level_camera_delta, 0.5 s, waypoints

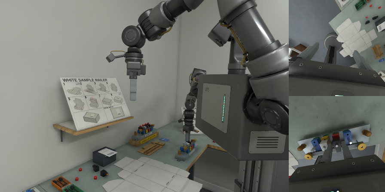R 365 502 1314, 0 100 -1, 58 0 81, 30. L -41 74 631, 0 100 0, -8 0 100, 110. Camera 605, 0 12 99, 100 -3 0

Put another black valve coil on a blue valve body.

R430477453500500501511 L501500499500500500500
